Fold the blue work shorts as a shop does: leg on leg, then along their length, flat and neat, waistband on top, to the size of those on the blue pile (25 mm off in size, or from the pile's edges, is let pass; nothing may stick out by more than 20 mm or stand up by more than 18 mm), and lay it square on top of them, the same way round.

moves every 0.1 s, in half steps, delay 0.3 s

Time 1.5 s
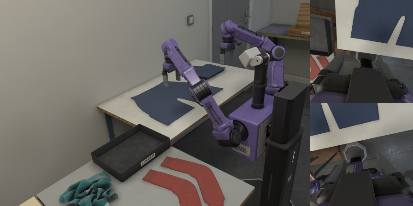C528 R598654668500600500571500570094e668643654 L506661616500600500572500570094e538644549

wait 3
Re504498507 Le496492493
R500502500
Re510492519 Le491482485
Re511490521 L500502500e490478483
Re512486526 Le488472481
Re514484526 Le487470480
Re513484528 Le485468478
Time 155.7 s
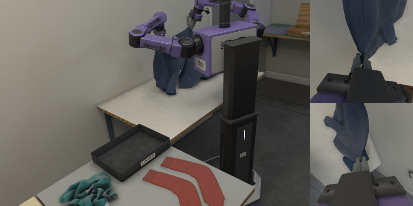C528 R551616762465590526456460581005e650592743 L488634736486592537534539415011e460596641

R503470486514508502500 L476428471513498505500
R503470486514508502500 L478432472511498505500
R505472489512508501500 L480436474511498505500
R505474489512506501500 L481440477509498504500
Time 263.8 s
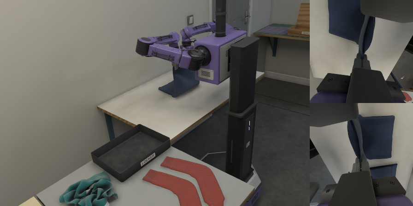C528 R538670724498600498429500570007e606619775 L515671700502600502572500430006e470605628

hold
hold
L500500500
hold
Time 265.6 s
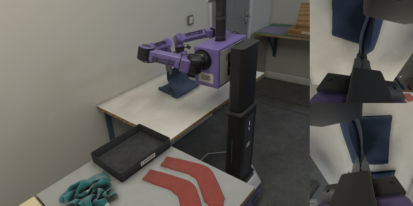C528 R527684734503600494428506569007e601631774 L504684710506600497572494431006e470617634

R453560546491498494500e461540482 L454560544494500492500
R453560546491500494500e460538479 L454560542494500492500
R454558544493500494500e459540475 L454560542494500492500
R454558542493500494500 L457558540493498494500
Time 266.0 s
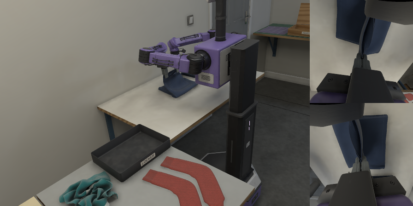C528 R519693741507599490427512568007e596637773 L496693717510599493572488432006e471623641

R455556540495500495500 L457556540493498494500
R457554539495500495500 L457554539e527550548
R459552537495498495500 L459552537495500497500
R462548536 L462548536497500497500
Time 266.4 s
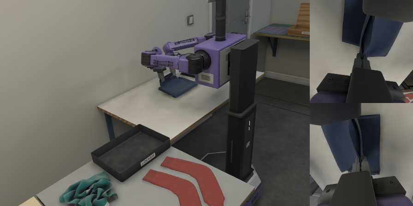C528 R512703748511598485428518567007e589643769 L489703724514598489572482433006e474630648

R465544532497498497500 L465544532497500497500
R470538529497500497500 L470538527497498497500
R473532524 L476532523
R481522516 L481522516
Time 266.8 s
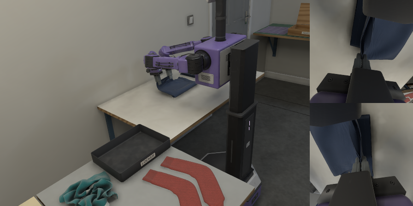C528 R505711754514597482428522566007e581648763 L482711730517598486572478434006e479638656

L489514510500500500500
R497504503
hold
hold
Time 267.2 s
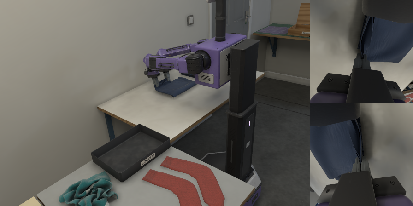C528 R501717758515597480429525565007e574650757 L478717734519597484572476435006e484643663

hold
R495496505501500502500 L495496503501500502500
R489492510505500503500 L490492508505500505500
R483490516507500506500 L486490515506500508500
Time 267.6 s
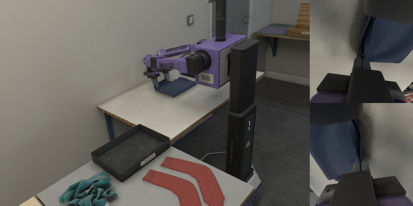C528 R500717759515597481428524566007e574650757 L478717734519597485572476434006e485643664

R480492520508500508500 L481490518508500508500
R478498523508500508500 L480498520508500508500
R477504525510500509500 L478506521510500509500
R478512523508500508500 L480514520510500509500
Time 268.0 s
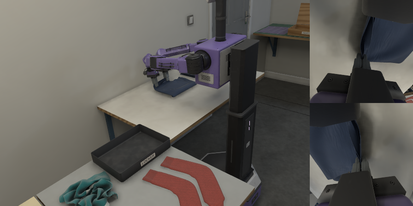C528 R499716760513598483428521566007e573649757 L476716736516598487572479434006e485642663

R480520520508500508500 L483520518508500508500
R486524515506500508500 L486522513506500508500
R489524512 L489524510
R494518507503500503500
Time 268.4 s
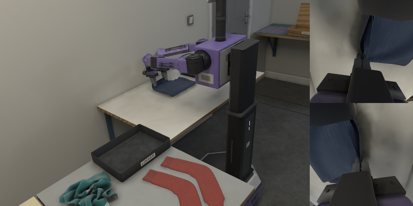C528 R495717764509599488427515567007e572649755 L473717739512599492573486433006e486642664

L497510503
hold
hold
hold
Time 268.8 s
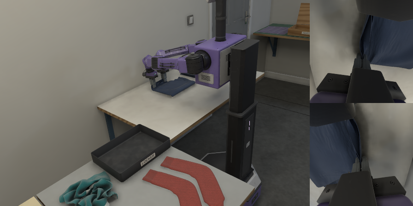C528 R494721766506599490427511567007e571650754 L472720741509599494573489433006e487644665

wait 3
R497502505501500502500 L495502503501500502500
R494504509503500503500 L492504506503500503500
R489504512505500503500 L489504510505500505500
R489504512505500503500 L489504512505500505500
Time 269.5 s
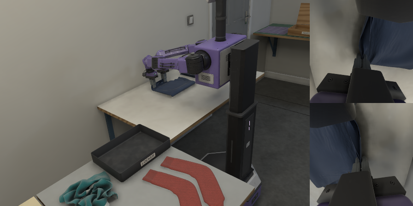C528 R494721766506599490427511567007e571650754 L472721741509599494573489433006e487644666

R491504510
R494504507503500503500
hold
hold
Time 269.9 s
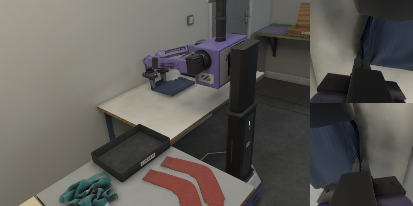C528 R492721767504600492427509567008e570650753 L470721742507600496574492433006e488644666

hold
R489498510509500506540e511502507 L489498510509500506540
R481494518515500514540e518502517 L481492518515500514540
R478490521521500522525 L476490523522500520540e470486472
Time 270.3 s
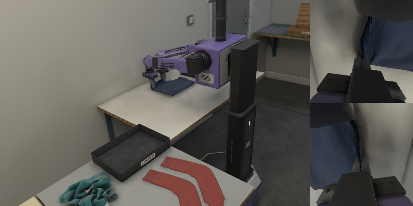C528 R492721767503600493427507568008e570650753 L470721742506600496574493433006e488644666

R480488520525500525500 L480488520525500525511
R486488515527500525500 L485488517527500525500
R487492511527500525500 L489490512527502525500
R492496506520498520500 L494496509520502518500
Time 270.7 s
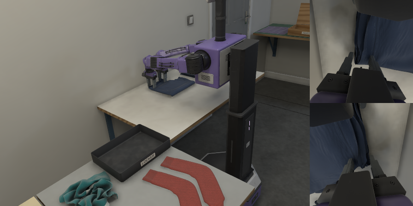C528 R489720770496600500427497568050e572650755 L467720745499600504574503433050e486643664

hold
L500500502
hold
hold
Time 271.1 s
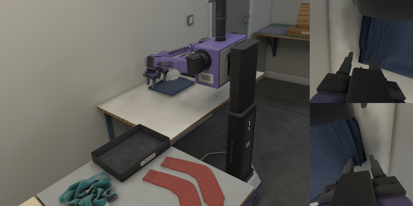C528 R488719772484598514428479566050e578649761 L466719747487598517572521434050e480639658

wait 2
R499502504 L497500503501500502500
R499504510501500502500 L492502508503500503500
R494504517503500505500 L488504514503500505500
R491504520505502505500 L483506516503500505500
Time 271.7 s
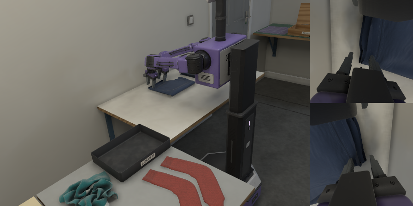C528 R487719772482597514428477565050e579649762 L465719747486597518572522434050e480639657

R486504521 L483504518503500503500
R485504519 L483504518
R485506517 L486506515
R487508511 L489510510
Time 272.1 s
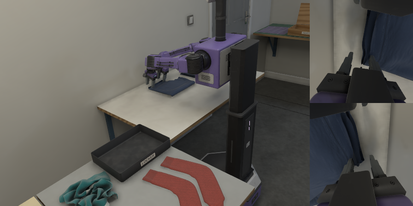C528 R486720774480597516429475565050e579649762 L463720749484597519571525434050e481640659

R492512508 L492512506
R497514503 L497514503
hold
R500510502
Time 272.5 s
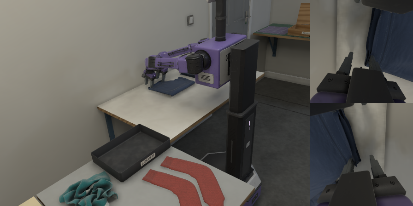C528 R484721777480597516429474566050e577649760 L461721751484597520571526435050e483641661

hold
hold
hold
R500496500e505504503 L500496502
R502482500 L500484502
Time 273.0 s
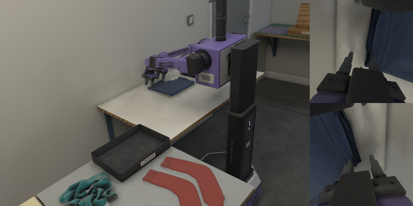C528 R484721777480597516429474565050e576650759 L461721751484597520571526435050e483642662

R500474502 L495476505
R496472507 L492476508
R491482512 L487484511
R486496515 L486498515
R483510516 L484510514
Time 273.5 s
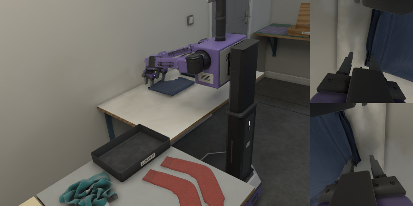C528 R484720777480597516429475566050e577649760 L461720751484597520571526434050e483641661

R483520516 L488518515
R488526514 L489524510
R492528508 L494526507
R495522505 L497520503
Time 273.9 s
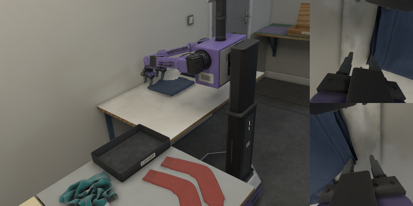C528 R483717779480597516429474565050e575649758 L459718753484597520571526435050e485641664

hold
hold
hold
hold
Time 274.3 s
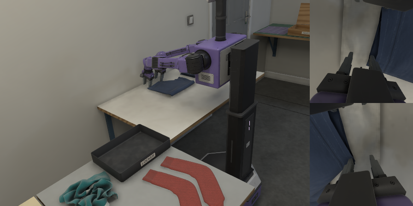C528 R481721780480597516429474565050e572650755 L458721755484597520571526435050e488644666

R497504503 L497502503
R497498503 L497494503e495502495
R497488503 L498486501
R500480502 L500478500
R500472500 L500470500
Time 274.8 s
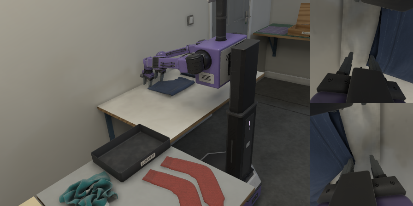C528 R481721780480597516429475565050e571650754 L458721755484597520571526434050e488644666

R502468499 L502466499
R505466497 L503466495
R511466497e515490520 L506466491
R525464490e535490534 L515466481
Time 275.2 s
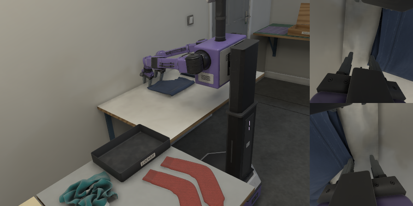C528 R481719781480597516429474566050e572649756 L458719755484597520571526434050e487643665

R544464480 L524462469498500500500
R567462472499498498500 L538462450
R588462463 L550460434
R607464455497500497500e601476563 L562464421497500497500e450454423
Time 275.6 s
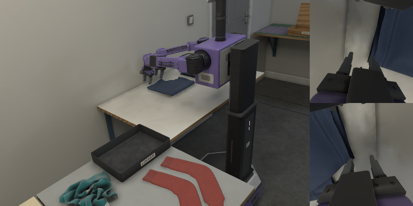C528 R482713780480597517429474565050e575647759 L458713754484596521571526435050e484639663

R618466450497500497500e609478557 L568466414e456460421
R623470449495500497500e607480548 L570470411497500495500
R621472448e600478538 L570472413497500495500
R614478451495500495500e594484528 L567478416
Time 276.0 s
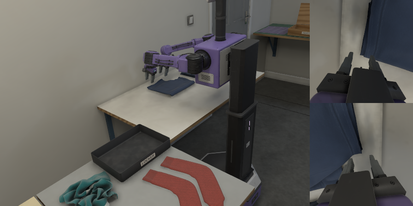C528 R494707775480597516428475565050e588643768 L465707745484597520571526434050e477631653

R605482453 L564482419495500497500
R598484455497500495500 L563484425495500497500
R594486456497500495500 L562488427
R590488455497500495500 L560488429495500497500e492478459
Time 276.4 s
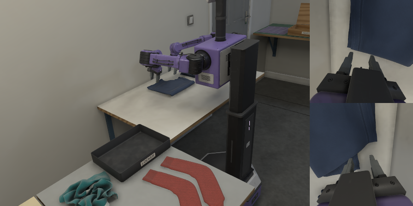C528 R513703767481597515428476566050e605640775 L476703732485597519572524434050e471626641

R586490456495500495500 L559490431e493484461
R581492457 L556492434495500497500e494488466
R576492460497500495500 L553492437
R573494463497500495500 L550494441
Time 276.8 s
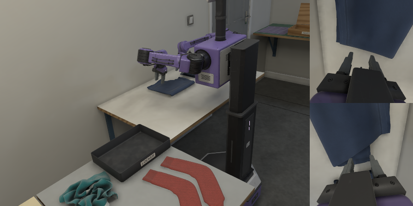C528 R528700761483598514428478566050e617637777 L486700720486598517572522434050e469621634

R567496466 L547496446497500497500
R559498470e545502495 L543498451
R550500474499500498500 L536498458497498497500e500496485
R536500482 L526500472
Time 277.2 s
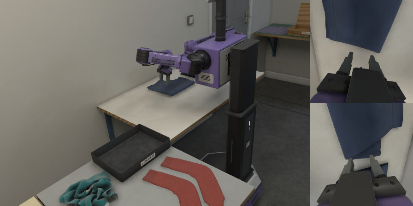C528 R540699754485598512427480566050e626636778 L494699710488598516572520434050e468619628

R519502488499500498500 L515500483498500500500
R507500496
L500500498
hold
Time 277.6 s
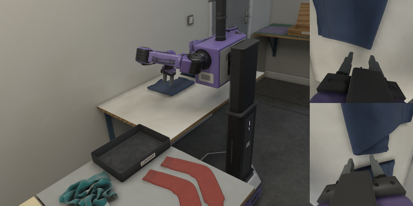C528 R548699750486598512427482566050e633636777 L500699703489598514573518434050e468617625

hold
R495510495500502500500 L511510505
R492522490 L520520511498502501500
R487536484500504498500 L531534516
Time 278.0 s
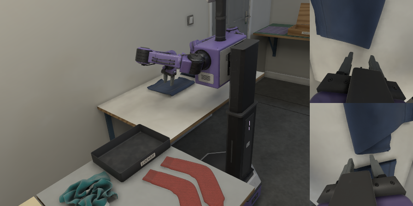C528 R549699749487598511427483566050e633637777 L501699702489598514572518433050e468617625

R486546484 L534544521498502501500
R486556484502504499500 L534552521498502501500
R487560484 L530558518e508532550
R491562485 L523562514
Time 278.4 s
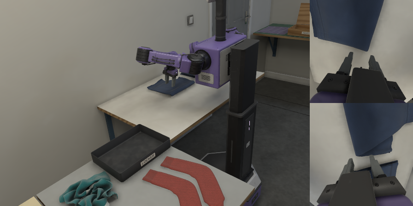C528 R548701748487599511428483567050e631637777 L503701703488598513572517433050e469618629

R492562490 L516564510
R494558492 L510560509
R495550495 L507552506
R499534498 L503536503
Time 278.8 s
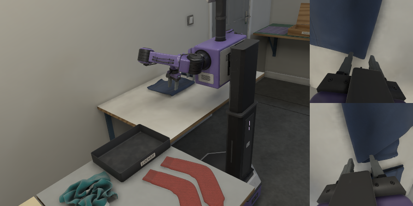C528 R546712745488598512429483568050e626641777 L509711707488599512571517432050e470622637

hold
R500506500
hold
hold
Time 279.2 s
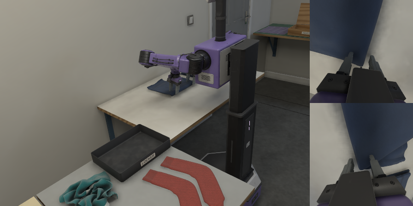C528 R545719745488598512429483568050e623644777 L510719708488599512571517432050e471626641

R500510500 L500512500e497512497
R500520500 L500522500
R500526498 L500526500
R500522498 L500524500
R500516498
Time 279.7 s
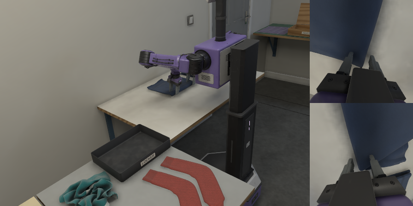C528 R545720745488598512429483568050e623645777 L510720708488599512571517432050e471627641

R500508500
hold
hold
hold
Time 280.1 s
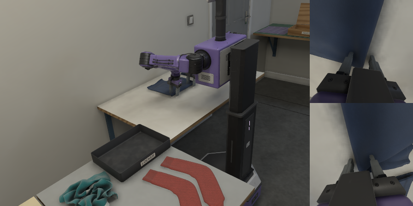C528 R545723744488598512429482568050e623646777 L510723708488599512571517432050e471630642

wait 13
R500504502500500500489 L498504500500500500489
R495504505502500500500e500506500 L495504503501500502500
R491504510e496506499 L492504506
R492502508502500500500e498506500 L492502506501500502500
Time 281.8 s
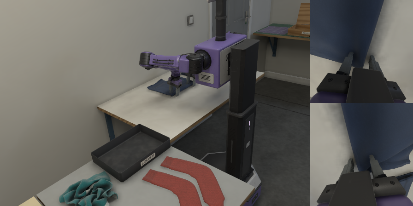C528 R545723744488598512429483568050e623646777 L510723708488598512571517432050e471630642

hold
hold
R497502503
hold
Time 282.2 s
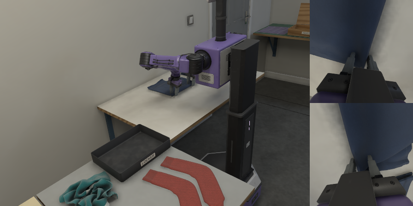C528 R545723745487598513429482568039e623647777 L509723708487598513571519432039e471630642

hold
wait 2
R495502505507500506490 L495502505505500505489
R492502508510500511500 L492502508510500509500
R492504508510500511497 L492502508510500511500
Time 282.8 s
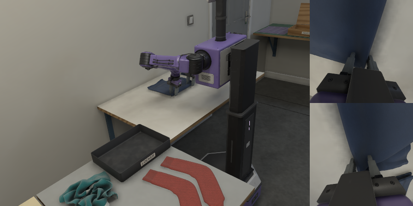C528 R544723746487598513429481568039e623647777 L509723708486598513571519432039e471630642

L497502505507500506500
hold
hold
L497504503
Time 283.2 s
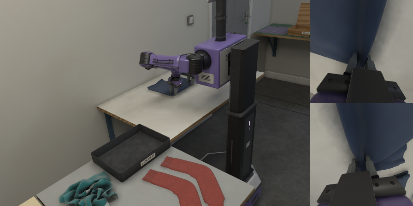C528 R543723746483597517430476567028e623647776 L508723709483597517570524433028e471630642

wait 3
R494504507505500503500 L494504507505500505500
R491504510508500508500 L491504510508500508500
L489504510
hold
